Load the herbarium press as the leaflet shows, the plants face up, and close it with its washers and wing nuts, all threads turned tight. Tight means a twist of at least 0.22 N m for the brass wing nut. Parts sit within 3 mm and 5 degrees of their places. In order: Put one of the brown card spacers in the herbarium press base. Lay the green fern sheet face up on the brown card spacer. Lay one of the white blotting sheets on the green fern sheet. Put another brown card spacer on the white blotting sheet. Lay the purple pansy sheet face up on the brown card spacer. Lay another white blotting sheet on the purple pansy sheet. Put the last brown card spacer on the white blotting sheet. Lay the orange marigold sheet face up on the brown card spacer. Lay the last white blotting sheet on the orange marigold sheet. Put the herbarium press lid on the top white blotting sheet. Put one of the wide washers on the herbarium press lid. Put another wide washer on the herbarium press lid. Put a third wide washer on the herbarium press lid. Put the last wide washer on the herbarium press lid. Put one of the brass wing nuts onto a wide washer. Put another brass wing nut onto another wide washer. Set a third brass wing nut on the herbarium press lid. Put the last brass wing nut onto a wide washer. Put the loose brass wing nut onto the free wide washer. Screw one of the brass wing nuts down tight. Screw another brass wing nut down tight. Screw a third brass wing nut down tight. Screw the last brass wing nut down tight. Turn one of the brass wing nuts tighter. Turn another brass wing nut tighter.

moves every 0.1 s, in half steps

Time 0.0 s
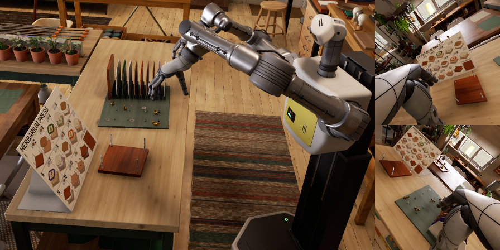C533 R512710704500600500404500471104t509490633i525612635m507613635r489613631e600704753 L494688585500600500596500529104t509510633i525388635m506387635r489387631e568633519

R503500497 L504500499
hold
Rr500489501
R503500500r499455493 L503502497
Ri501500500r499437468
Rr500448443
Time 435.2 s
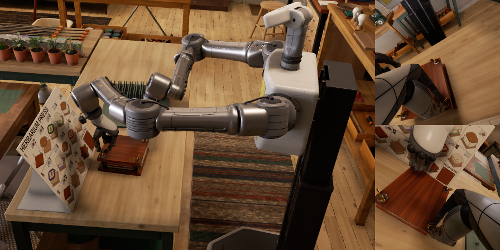C533 R470750609526597499404526505003t516537634i517566636m507547580r489544571e519689689 L432749579475597493407474473002t517462634i517435635m507453580r489456571e478675520

R504478493500380500500t500499500 L496478504499380501500e503476453
R504484493499380501500t500498501 L496486501500380500500e504478449
R504494493497380500500t500499500e504474510 L496496501501382501500e508476448
R506498494499382499500 L494498503501382501500
R507498496499382499500 L494498500501382501500
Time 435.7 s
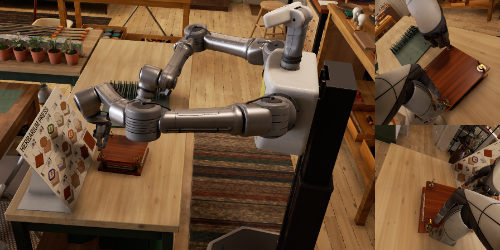C533 R470747609515596522444527422004t516536634i517566636m507547580r489544571e520679693 L432747579494596474473474407003t516464634i517435635m507453580r489456571e480668506

R507498496497384500500 L496500498501384501500e511458465
R509500497497388500500 L496502498501388504500
R510500499499390499500 L496500498501392504500
R510500499499392499500 L497500497501394501500
R508504500501390499500 L497504494501392501500e500484508
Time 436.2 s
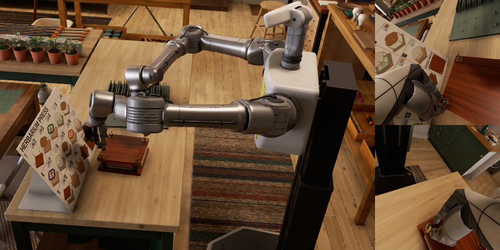C533 R470747609486597522549526417004t516536634i517566636m507547580r489544571e515678686 L431747579521596484574473439003t516464634i517435635m507453580r489456571e482659500

R507512502501386499500 L499514493500388503500
R508520503501382499500 L502522493500384503500
R507526504501380499500e474504447 L503526494499384501500e488518542
R506524503500398497500e479488454 L503524497499402501500e489512546
R504512502500444497500 L504514499497446503500e494512528
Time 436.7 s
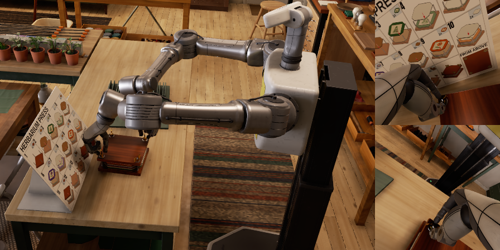C533 R471752609474597501597526496004t516536634i517566636m507547580r489544571e509679674 L431752578525596509592473528003t516464634i517435635m507453580r489456571e480660506

L504504499e497506514
hold
hold
R501508499501550501500 L501506504500550500500
R500512494501600501500e513508529 L501510507500600500500e505502473
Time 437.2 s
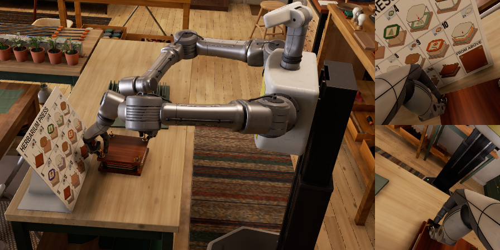C533 R471753609475596508593526474004t516536634i517566636m507547580r489544571e509679674 L431753578526597502596474506003t516464634i517435635m507453580r489456571e480661506

R500508494499616501500e517504539 L503508506500618500500e506498472
R499502496497618500500e521500546 L506504506501618501500e503496483
R497500497497612500500 L507502507503612500500
R499500499497606500500i500499499 L507500504503608500500t500501501
R497502500499604501500 L507500504503604500500
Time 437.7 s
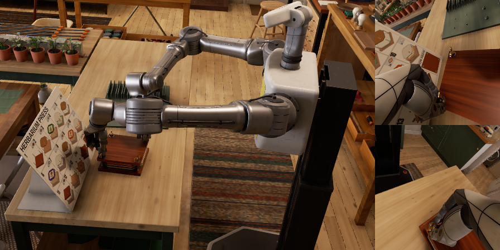C533 R470754609494596526523526406005t516535634i517566636m507547580r489544571e515679685 L431754579514597478552474419005t516465634i517433636m507453580r489456571e481661502

R497502500499604501500 L507500504501602501500i500502500e494544508
R496500501499606501500 L508500503500606500500e494562514
R497500503499612501500 L510500499500612500500i500502500
R498502504499616501500i499498500 L510502499500618500500t500498499
R498502504499618501500 L510502499500620500500i500503499
